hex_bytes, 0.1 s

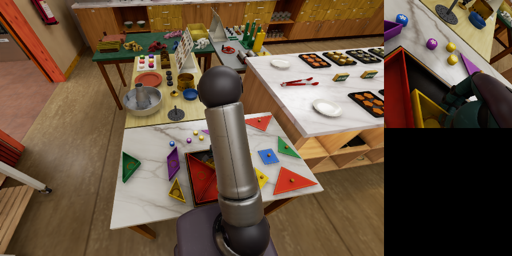R 117 760 429, -1 100 -2, -24 2 97, 0, tips 15 40 124, 23 55 126, 6 54 125, -10 42 57, -22 41 52. Base. Camera 825, 0 76 65, 100 0 0

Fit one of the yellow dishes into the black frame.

8007FC82F800800800FFF800800800800800800800800800800800800800800800800800800
